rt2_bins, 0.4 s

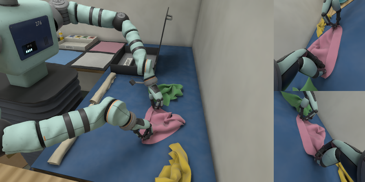R 579 -131 20, 3 2 -100, 87 50 4, 0, tips 13 36 102, 17 48 104, 3 46 104. L 602 57 13, 3 -2 -100, -79 61 -4, 0, tips 13 -28 104, 18 -40 105, 3 -40 106. Base. Camera 662 -528 527, -21 79 -58, 97 25 0

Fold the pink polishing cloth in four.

0 128 128 128 128 128 128 255 128 128 128 128 128 128 128 128 128 128 128 128 128 128 128 255 129 118 125 127 133 126 129 132 126 128 128 128
